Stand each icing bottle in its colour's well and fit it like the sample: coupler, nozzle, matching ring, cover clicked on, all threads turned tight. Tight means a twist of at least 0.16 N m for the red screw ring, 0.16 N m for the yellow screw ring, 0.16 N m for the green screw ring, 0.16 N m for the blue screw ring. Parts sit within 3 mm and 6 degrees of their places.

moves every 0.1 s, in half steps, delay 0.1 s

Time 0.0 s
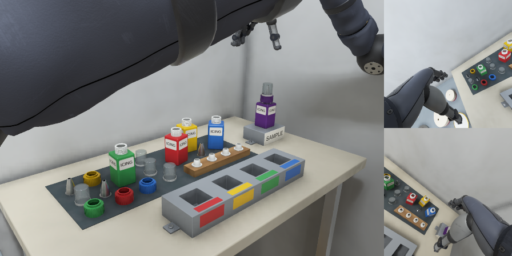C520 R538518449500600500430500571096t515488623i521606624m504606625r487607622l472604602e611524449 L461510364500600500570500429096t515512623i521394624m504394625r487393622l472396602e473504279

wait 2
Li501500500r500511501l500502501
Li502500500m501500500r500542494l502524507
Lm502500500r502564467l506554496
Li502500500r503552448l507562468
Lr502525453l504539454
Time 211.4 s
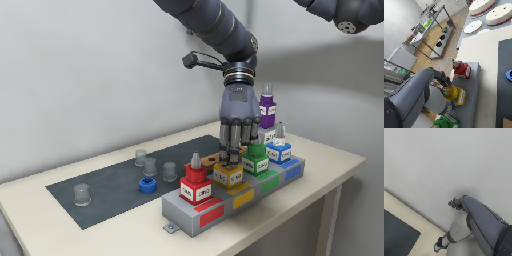C520 R509514489500600500430500571096t515488623i521606624m504606625r487607622l472604602e598501459 L519566399500600500500500600041t515482624i524427625m506426626r490459556l478459551e486481367

L499500499500400500500r500500503e456506448
L500500497500400500500r500500502l500500503
L500500497500400500500r500500502l500500502
L501500499501400499500r500500502
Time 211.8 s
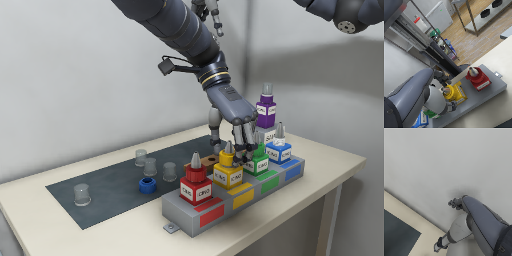C520 R509514489500600500430500571096t515488623i521606624m504606625r487607622l472604602e598501459 L519566398500600499431500572044t515483624i524424625m506424626r490460562l478461557e476484356

L500500500503400500500r500500502
L500500497501400501500r500500502l501500501
L500500497500400500500r500500502l501500501
L501498499501402499500
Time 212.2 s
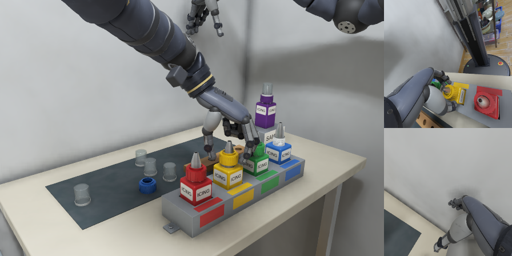C520 R509514489500600500430500571096t515488623i521606624m504606625r487607622l472604602e598501459 L519566398499600500400499504044t515483624i524424625m506424626r490460564l478461559e467483339

L501500499501412501500r500500501
L503500500501428501500e494426503
L503498500501458499500
hold
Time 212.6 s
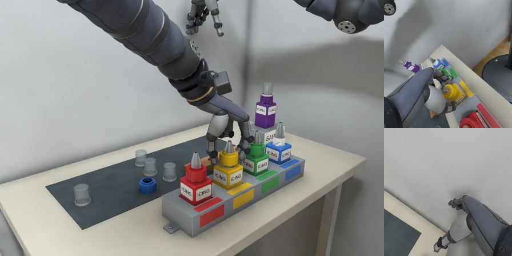C520 R509513489500600500430500571096t515488623i521606624m504606625r487607622l472604602e598501459 L519566398499600500418499443044t515483624i524424625m506424626r490460566l479461559e463473332

hold
L500500500500500500500
hold
hold
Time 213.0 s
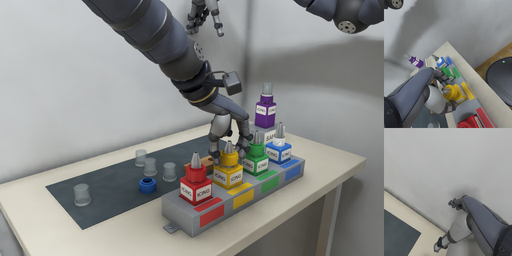C520 R509514489500600500430500571096t515488623i521606624m504606625r487607622l472604602e598501459 L519566398500600500422500438044t515483624i524424625m506424626r490460566l479461559e463471332

hold
hold
L500500500500502500500t500495500i500505500m500505500
L499500499500504500500
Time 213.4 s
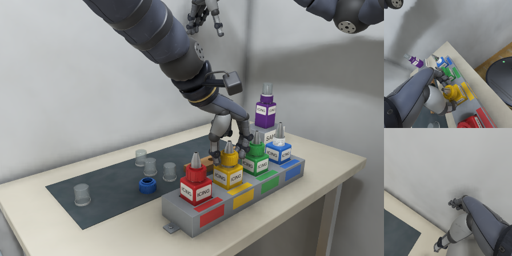C520 R509514489500600500430500571096t515488623i521606624m504606625r487607622l472604602e598501459 L519566398500600500422500438044t515483624i524424625m506424626r490460566l479461559e463471332

Lt500495500i500505500m500505500
Lt500496500i500505500m500506500
L500500500500504500500t500496500i500505500m500506500
L500500500500512500500t500501500i500503500m500501500
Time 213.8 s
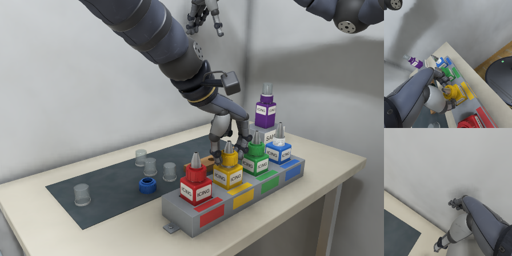C520 R509514489500600500430500571096t515488623i521606624m504606625r487607622l472604602e598501459 L519566398500600500421500439034t515478624i524429626m506429626r490460566l479461559e463471332

L500500500500530500500t500493498i499503499m500503498
L499500499500552500500t501485496i499505498m500506497r500500497l500500497
L499500499500576500500t501480495i499509498m500508497
L500500500500594500500i499510498r500500497l501500497
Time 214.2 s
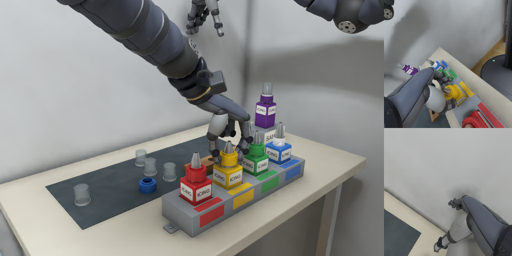C520 R509513489500600500430500571096t515488623i521606624m504606625r487607622l472604602e598501459 L519566398500600500409500458032t516477624i523430625m506431625r490460565l479461559e463478331

L501500501500602500500t499489498i499507498m500506498r500500497l501499498
L501500501500604500500i499507498l501499498
L500500500500604500500t499487497i499508498r500500497l500500498
L500500500499604501500t500485496m500507497r500500497l500500498
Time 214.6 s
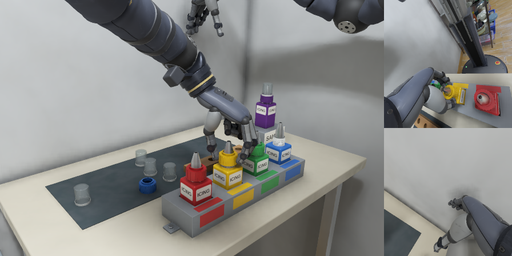C520 R509514489500600500430500571096t515488623i521606624m504606625r487607622l472604602e598501459 L519566398500600501405500530031t516476624i523430625m506431625r490460561l479460555e470484344

L500500500499604501500t500483496i499509498m500508498l500500498
L500498500499604501500r500499497l500499498
L500498500500602503500l500499498e549478564
L500500500501602501500m500508497
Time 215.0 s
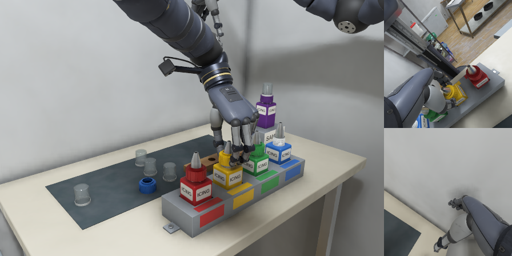C520 R509514489500600500430500571096t515488623i521606624m504606625r487607622l472604602e598501459 L519566398501600500453500588030t516476624i523430625m506431625r490460558l479460553e480484360

L500500500500604500500t500486496i499508498m500507497r500499499l500499499
L500500500499596501500t500488498i500507499m500506498
L500498500500560500500t499489498m500505498r500499499
L500498500500520500500r499499499
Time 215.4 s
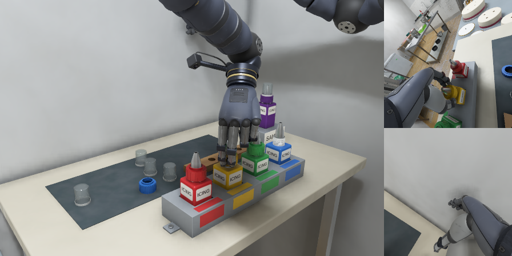C520 R509513489500600500430500571096t515488623i521606624m504606625r487607622l472604602e597501459 L519566398500600500527500596031t516476624i523430625m506431625r490458556l478458551e488479369

hold
Lt500488497
Lt500490498i499505499m500504499
Lt500497500i500502500m500502500
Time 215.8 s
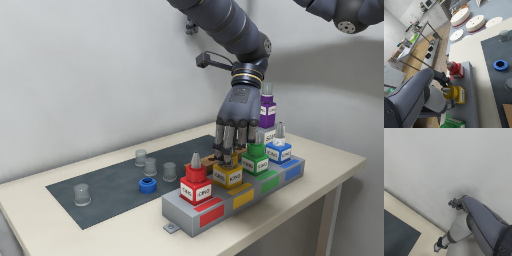C520 R509514489500600500430500571096t515488623i521606624m504606625r487607622l472604602e597501459 L519566398500600500535500594031t515476624i524431626m506431625r489458556l478458551e489478370

L500500500500496500500t500501500i500499500m500499500
L500500500500492500500t500502500i500498500m500498500
L500500500500486500500t500503500i500497500m500497500
L499500499500454500500t500504500i500496500m500496500
L499500499500418500500t500504500i500495500m500495500r500501504l501502502
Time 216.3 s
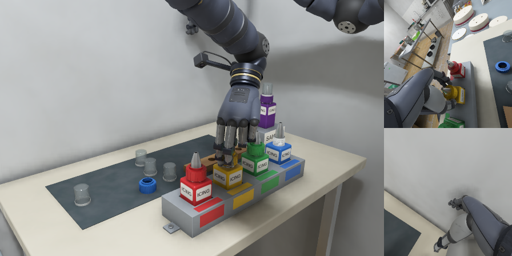C520 R509514489500600500430500571096t515488623i521606624m504606625r487607622l472604602e597501459 L519566398500600500530500596036t515479624i524428626m506428626r489458556l478458551e489479370

L499500499500402500500l500501503
L499500499500400500500r501502507l501502506
L500500497500400500500l500500504
L500500497501400499500r500500504l500500502
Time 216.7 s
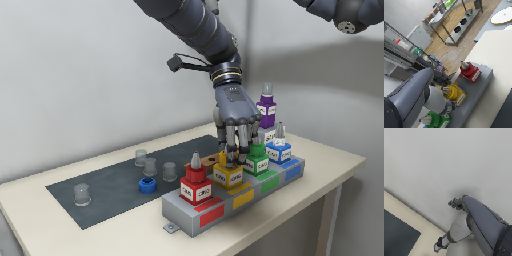C520 R509514489500600500430500571096t515488623i521606624m504606625r487607622l472604602e598501459 L519566398500600500463500593044t515482624i524423626m506423626r490459560l478460554e482483362

L500500497501400499500r500500502l500500502e450498429
L500500500500400500500r500500502
L500500500500400500500r500500502
L501500499501400499500l501500501
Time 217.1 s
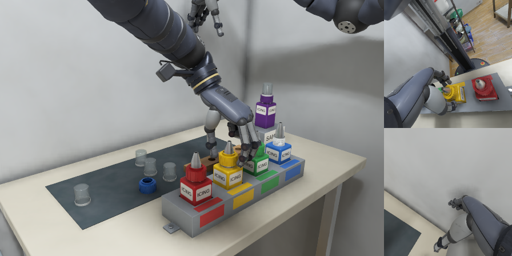C520 R509513489500600500430500571096t515488623i521606624m504606625r487607622l472604602e598501459 L519566398500600500409500542045t515483624i524423626m506423626r490460564l478460558e471484348

L500500497501400501500
L500498497501402501500
L503498497503414500500l500501501
L503500500501430499500
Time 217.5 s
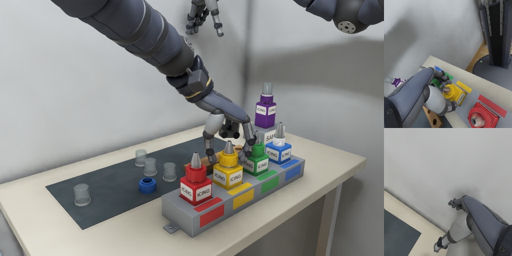C520 R509514489500600500430500571096t515488623i521606624m504606625r487607622l472604602e598501459 L519567398499600500405499468045t515483624i524423626m506423626r490460566l479460559e464480332

L503500500501456499500
L503498500
L500498500500496500500
hold
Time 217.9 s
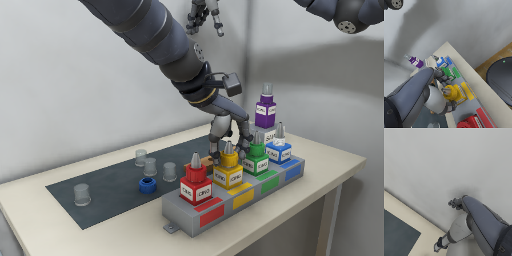C520 R509514489500600500430500571096t515488623i521606624m504606625r487607622l472604602e598501459 L519566398500600501422500438045t515483624i524423626m506423626r490460566l479461560e463471332

hold
L501500499500504500500t500497500i500504500m500503500
Lt500495500i500506500m500506500
Lt500495500i500506500
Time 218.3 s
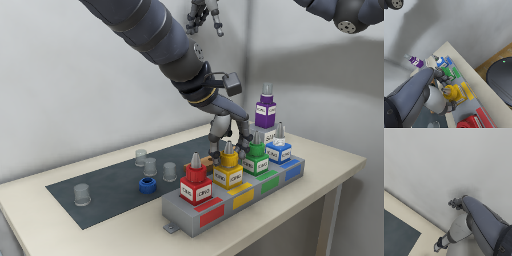C520 R509513489500600500430500571096t515488623i521606624m504606625r487607622l472604602e598501459 L519566398500600500421500438044t515482624i524424626m506424626r490460566l479461560e463471332

L500500500500502500500t500495500i500507500m500506500
L500500500500504500500t500496500i500507500m500506500
L500500500500510500500t500501500i499502500m500506500
L500500500500530500500t501493499i499504499m500503499
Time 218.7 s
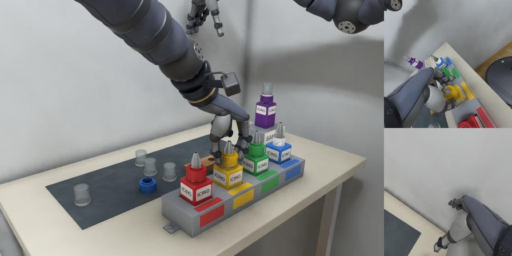C520 R509514489500600500430500571096t515488623i521606624m504606625r487607622l472604602e598501459 L519566398500600501420500440033t515478625i525431626m506430626r490460566l479461560e463472331

L497502500499552501500t501485496i499507497m500505497r500500497l501499498
L499502499497576500500t501479494i499510497m500507496
L500502500499594499500t500481495r500500497l501500497
L500500500500602500500i498511497r500500497l500500497
